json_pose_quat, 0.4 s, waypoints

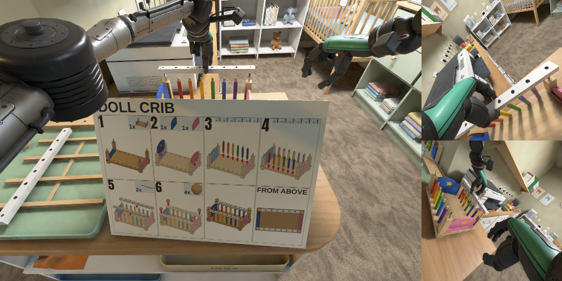R 688 -149 198, 20 21 -96, 67 69 29, 34, tips 15 22 124, 24 71 125, 6 71 125, -10 40 66, -21 39 60. L 779 165 170, 1 5 -100, -99 -12 -1, 16, tips 16 -30 124, 25 -61 125, 7 -61 125, -11 -43 56, -22 -42 51. Base. Head 11 34. Camera 171 18 456, 68 16 -71, 19 -98 -4
{"right": {"position": [0.688, -0.149, 0.198], "rotation": [0.053, 0.371, 0.917, 0.138], "gripper": 0.034, "thumb": [0.015, 0.022, 0.124], "index": [0.024, 0.071, 0.125], "middle": [0.006, 0.071, 0.125], "ring": [-0.010, 0.040, 0.066], "little": [-0.021, 0.039, 0.060]}, "left": {"position": [0.779, 0.165, 0.170], "rotation": [0.021, -0.748, 0.664, 0.014], "gripper": 0.016, "thumb": [0.016, -0.030, 0.124], "index": [0.025, -0.061, 0.125], "middle": [0.007, -0.061, 0.125], "ring": [-0.011, -0.043, 0.056], "little": [-0.022, -0.042, 0.051]}, "base": [0.000, 0.000, 0.000], "head": [0.199, 0.599]}

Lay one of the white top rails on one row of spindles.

{"left": {"position": [0.780, 0.165, 0.165], "rotation": [0.021, -0.749, 0.662, 0.014], "gripper": 0.001, "thumb": [0.020, -0.061, 0.112], "index": [0.022, -0.046, 0.119], "middle": [0.006, -0.047, 0.119]}}
